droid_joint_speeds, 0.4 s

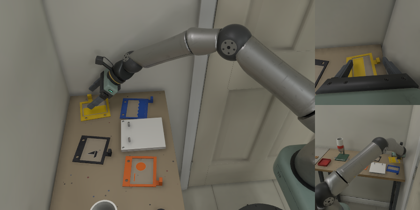R joints 43 60 14 64 45 25 103, 745 -391 43, 74 1 -67, 2 -100 0, 90. Torso joints 496. Base. Camera 578 414 773, -7 -71 -70, -99 10 0

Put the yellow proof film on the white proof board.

[-0.05, 0.11, -0.04, -0.14, -0.01, 0.00, 0.04, 0.18, 0.000, 0.000, 0.000, 0.000]
